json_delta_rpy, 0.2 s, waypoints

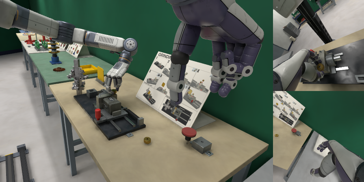R 501 -329 366, 0 0 -100, 98 17 0, 71, tips 15 4 124, 23 90 126, 6 90 125, -10 41 66, -22 39 59. L 511 290 120, 0 0 -100, 82 57 0, 27, tips 15 -25 125, 24 -68 125, 7 -68 126, -10 -43 56, -22 -42 51. Base. Camera 328 -535 466, 32 87 -38, 94 -33 4

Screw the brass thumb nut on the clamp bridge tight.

{"right": {"position": {"x": -1.0, "y": 0.1, "z": 0.7}, "rotation": {"roll": 0.3, "pitch": 0.0, "yaw": -0.5}, "thumb": {"thumb_x": 0.0, "thumb_y": 0.2, "thumb_z": 0.0}, "index": {"index_x": 0.0, "index_y": -0.2, "index_z": 0.0}, "middle": {"middle_x": 0.0, "middle_y": -0.2, "middle_z": 0.0}, "ring": {"ring_x": 0.0, "ring_y": 0.1, "ring_z": -0.4}, "little": {"little_x": 0.2, "little_y": 0.0, "little_z": 0.1}}, "left": {"position": {"x": -1.4, "y": 0.8, "z": -0.5}, "rotation": {"roll": 0.0, "pitch": -0.1, "yaw": 49.7}, "grip": 0.30, "thumb": {"thumb_x": 0.0, "thumb_y": 0.2, "thumb_z": 0.0}, "index": {"index_x": 0.0, "index_y": -0.2, "index_z": 0.0}, "middle": {"middle_x": -0.2, "middle_y": -1.3, "middle_z": 0.0}, "ring": {"ring_x": 0.0, "ring_y": 2.2, "ring_z": 5.2}, "little": {"little_x": 0.5, "little_y": 1.6, "little_z": 4.6}}, "base": {"forward": 0.1, "left": -0.4, "turn_left": 0.0}}
